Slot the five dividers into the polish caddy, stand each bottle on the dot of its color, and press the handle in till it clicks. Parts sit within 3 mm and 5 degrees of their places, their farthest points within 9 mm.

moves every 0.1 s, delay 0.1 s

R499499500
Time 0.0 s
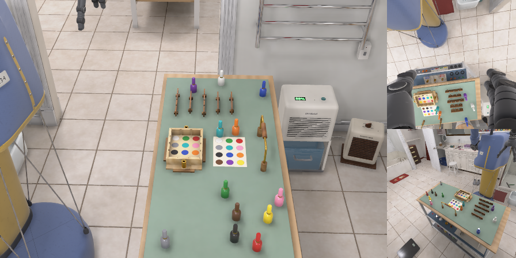C541 R401717674499600499524501597152t500408677i515590678m485590678e381595567

B501503500
B503510499
B506519497
B509529496
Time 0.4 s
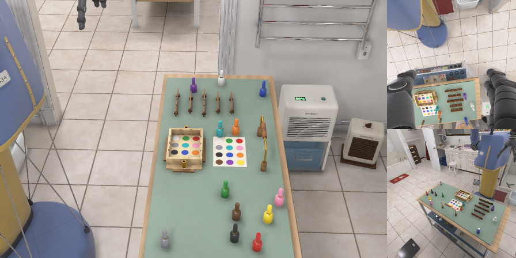C541 R403717676500600500525500597152t500408677i515590678m485590678e383595570

B512539495
B514547494
B516554493
B518560492
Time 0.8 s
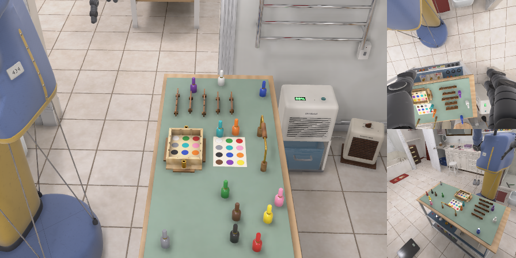C541 R415717693499600500526501596152t500408677i515590678m485590678e393595586

B520564492
B520567491
B520567491
B520566491
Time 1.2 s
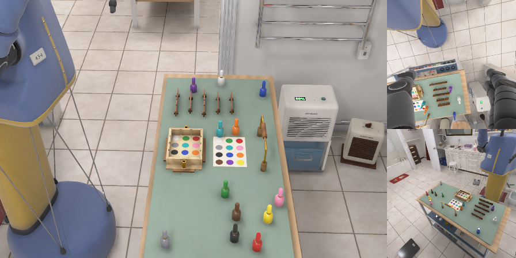C541 R430717711499600500529501596152t500408677i515590678m485590678e403595602

B520564492
B519561493
B517555493
B514548494
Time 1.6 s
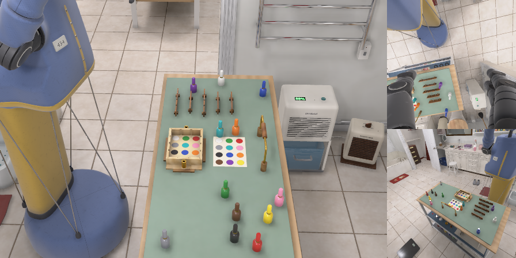C541 R448717734499600499531501595152t500408677i515590678m485590678e421595628

B512540495
B509532496
B507522497
B503511498
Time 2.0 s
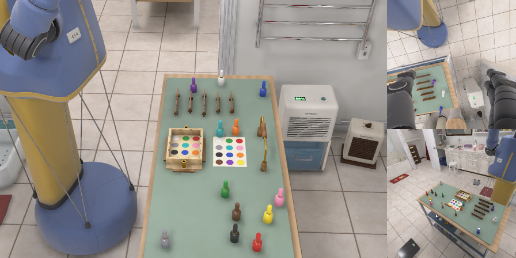C541 R457717745499600499532501595152t500408677i515590678m485590678e428595638

hold
hold
hold
hold
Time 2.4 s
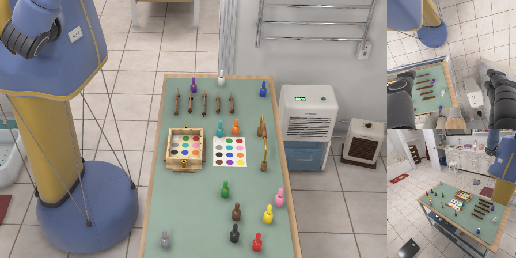C541 R457717745499600500532501595152t500408677i515590678m485590678e428595639

R500499501t500501500i500499500m500499500
R500497498500499500500t500509500i500491500m500491500
R501496493500498500500t500512500i500488500m500488500
R503504483500494500500t500511499i500489499m500489499
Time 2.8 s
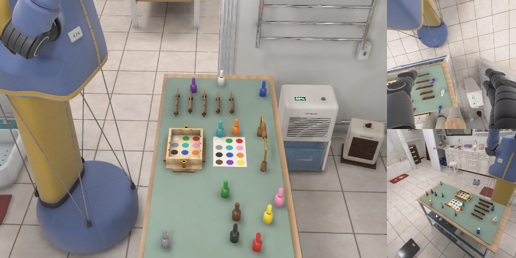C541 R457717744499600500531501595147t500414677i515584679m485584679e428595639

R506514474500489500500t500508499i500490499m500490499
R509524468500485500500t500506500i500489500m500489500e506502480
R510529467500483500500t500506500i500488500m500488500e506502481
R509530467500482499500t500506500i500488500m500488500
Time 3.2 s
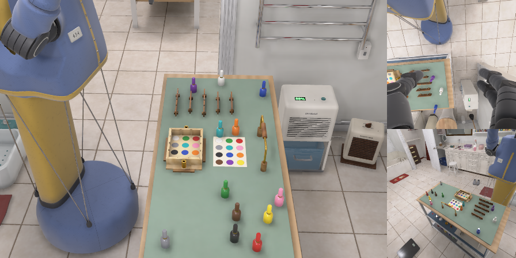C541 R461726731499600500512500599119t500426677i515568678m485568678e430595630

R507530469500481499500t500507500i500488500m500488500
R507530471500481500500t500508500i500488500m500488500
R507529472499482500500t500509500i500488500m500488500e507505489
R508527474499482500500t500509500i500488500m500488500e505504493
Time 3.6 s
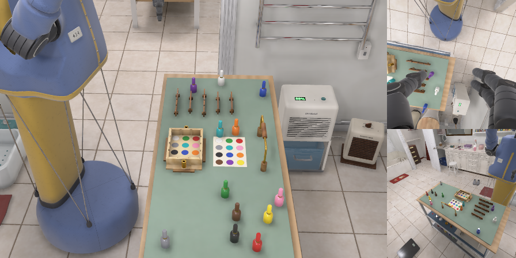C541 R465739718499600500484500599095t500436677i515553678m485553678e434598624

R507526475500482499500t500509500i500488500m500488500e505504492
R506527475500482499500t500509500i500488500m500488500e507505491
R507526475500482499500t500510500i500488500m500488500e508506492
R507526475500481500500t500510500i500488500m500488500e509507492
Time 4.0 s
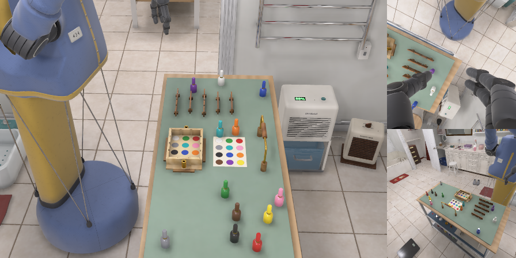C541 R468750707500600500459500591069t500447677i515539678m485539678e436599620

R507526476500481500500t500512500i500488500m500488500e509507493
R506526475499482500500t500512500i500488500m500488500
R507525476500482499500t500512500i500489500m500489500
R507526476500482499500t500512500i500495500m500495500
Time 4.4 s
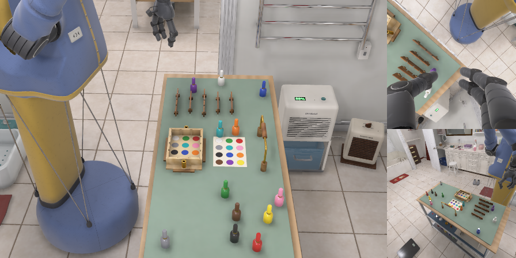C541 R471760698499600500438500579044t500459677i515526678m485526678e439602618

R507526475500482499500t500512500i500496500m500496500e510509495
R507526475499481499500t500513500e510509496
R507527475499481499500t500504499i500495499m500495499e511511495
R507528475500482500500t500515494i500486495m500486495e513513494
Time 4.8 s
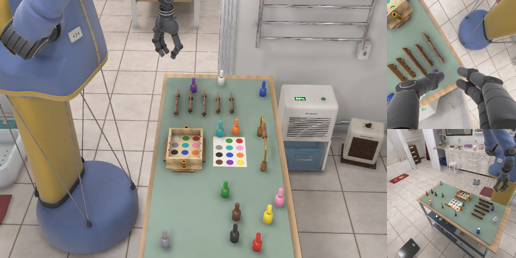C541 R475772687500600500419500559024t500475677i515521678m485521678e443605615

R507528475500482500500t500504499i500497499m500497499
R507530474500482499500t500513496i500493497m500493497
R508532474500482499500t500496503i500508503m500508503
R508533474500482499500e523526483
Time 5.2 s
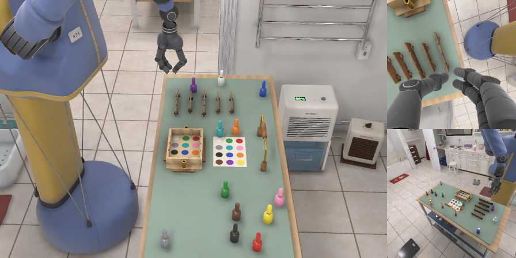C541 R478786674500600500405500532006t500485674i515513676m485513676e451613611

R508535474499482499500e527533476
R507538476499483499500e527534481
R506538480499485500500e526536482
R503529489500490500500e523536478
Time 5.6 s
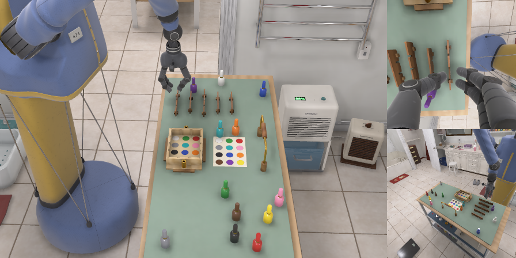C541 R481800664500600500401500511019t500478676i515520678m485520678e459623604

R501519496500495499500e518533475
R499508499e510519484
Re505509495
hold
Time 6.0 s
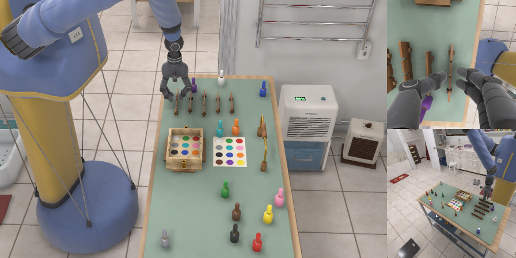C541 R482808662500600500400500504020t500478676i515520678m485520678e467636596

hold
R500499501
hold
hold
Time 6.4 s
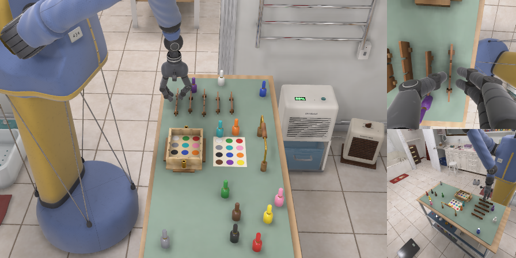C541 R482808662500600500400500504020t500478676i515520678m485520678e467636596

R500498502
hold
hold
hold
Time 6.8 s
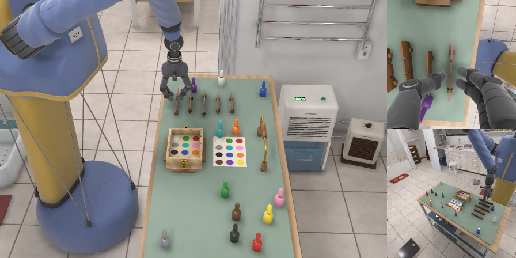C541 R482807662500600500400500504020t500478676i515520678m485520678e467635596

R500505501t500505500i500495500m500495500
R500510502
R501513502t500505500i500494500m500494500e509516498
R501512502t500505500i500494500m500494500e510520494
R500508502t500505500i500494500m500494500e507515493
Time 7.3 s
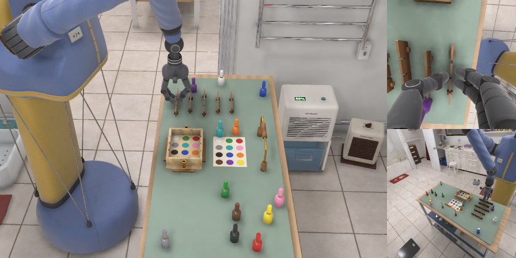C541 R482811663500600500400500504010t500483676i515516678m485516678e469639596

Rt500505500i500494500m500494500e503507497
Rt500500501i500494500m500494500
Rt500505498i500496498m500496498
Rt500512494i500492495m500492495
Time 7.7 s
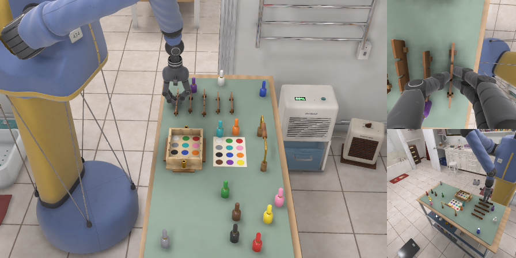C541 R483813663500600500400500504002t500486677i515511679m485511679e471642595

Rt500517491i500490494m500490494
R500498501t500515493m500489495
R500491501i500488495m500488495
R500484500
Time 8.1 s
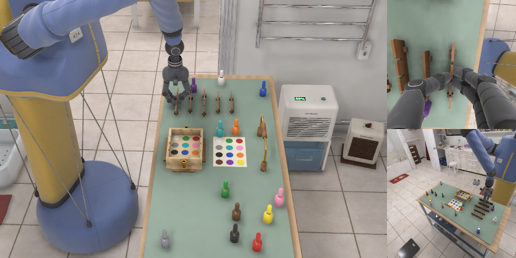C541 R483813663500600500400500504000t500488676i515510678m485510678e471642595

R501478494
R503476484499500500500
R506478469e481482475
R509483457499500500500e479485468
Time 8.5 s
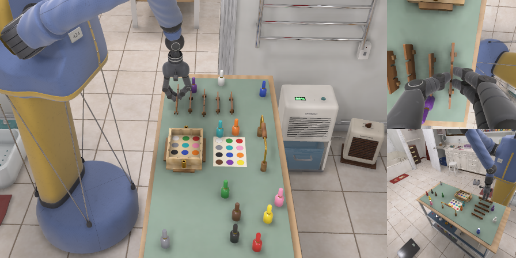C541 R483805659500600500400500504000t500488676i515510678m485510678e466636590

R510486450498500500500e479490464
R511489447
R512490447498500500500e481509446
R511492448498500500500e483527432
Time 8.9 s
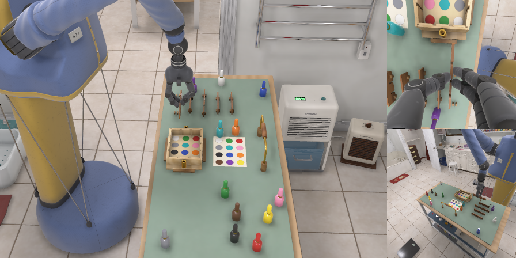C541 R488799639500600498400500504000t500488676i515510678m485510678e456631575

R510494447497500500500e483539426
R511494446e480544429
R512495447497500500500e478544435
R511496448497500500500e478533451
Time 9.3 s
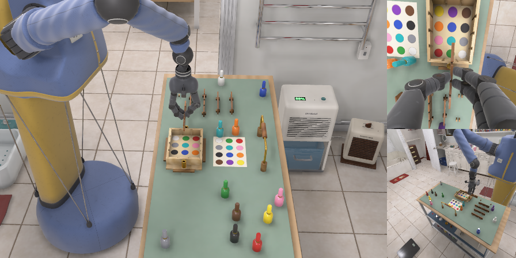C541 R492797616500600497400500504000t500488676i515510678m485510678e448644546

R511500450497500500500e479531458
R510503455e482525467
R507508468e489518480
R503509483e497510492
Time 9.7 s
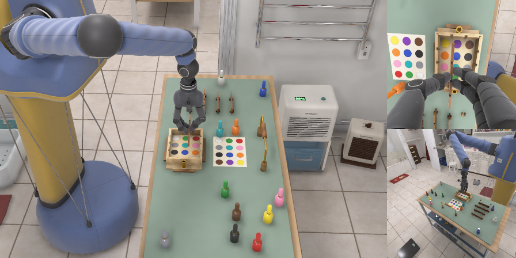C541 R497798593499600495400499504000t500488676i515510678m485510678e437658525

R501506495e501507498
Re501504499
R499499501499500499500
R499498501
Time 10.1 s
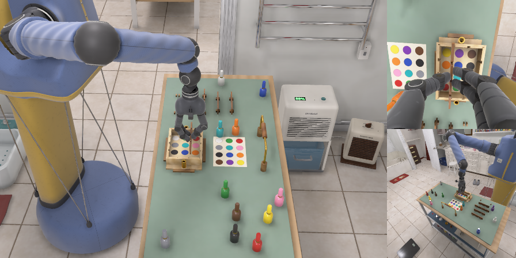C541 R498800590499600494400500504000t500488676i515510678m485510678e437659524

R500498501499500500500
hold
R500499502
hold
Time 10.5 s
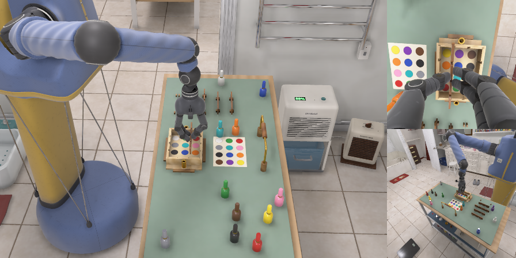C541 R498800590500600493400500504000t500488676i515510678m485510678e438659525

hold
R499498502
R499498503
hold
R499499502
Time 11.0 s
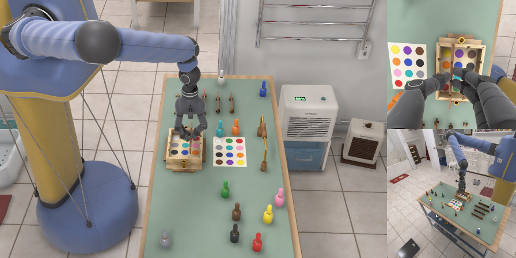C541 R498800590500600493400500504000t500488676i515510678m485510678e438659525

hold
hold
R499499501501500500500
R499500502501500501500
R498500502501500502500
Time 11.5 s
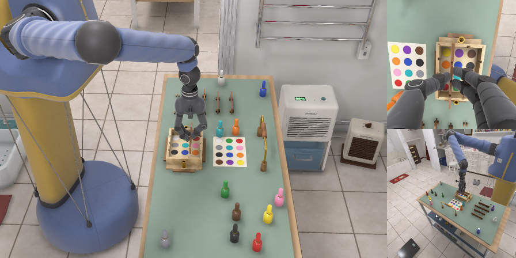C541 R498800590500600493400500503000t500488676i515510678m485510678e438659525

R498500502501501503500
R498501502
R499503501
R499503501
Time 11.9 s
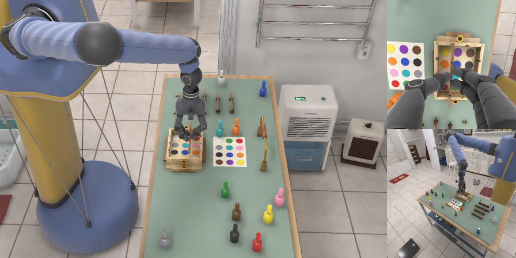C541 R497801590496600495400497504000t500488676i515510678m485510678e438660525

R500504501
R500504502
R499503503
R499501503501500500500
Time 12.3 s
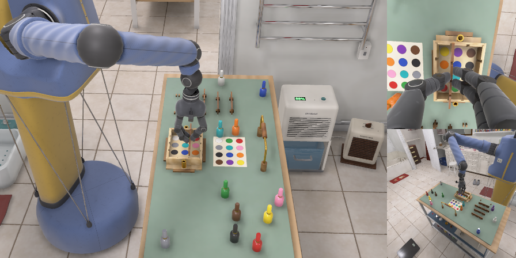C541 R497803590496600495400496504000t500488676i515510678m485510678e439661525

R499502502502500500500
R500503501503500500500
R500504500504500499500
R499504500
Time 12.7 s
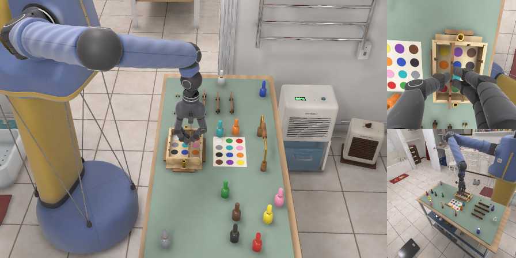C541 R497805590496600498400496504000t500488676i515510678m485510678e437664522

R499505500502500500500
R499505501502500500500
R499505501
R499504501
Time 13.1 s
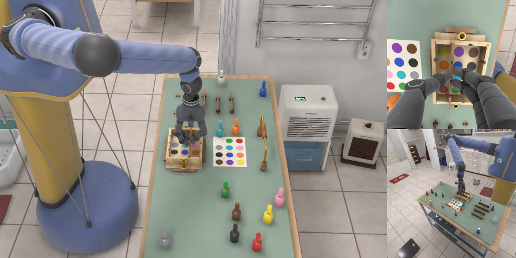C541 R497807590497600502400497504000t500488676i515510678m485510678e436667520

R500504501e501510497
R500504501e501513496
R499504501e500516494
R499504501e500516494
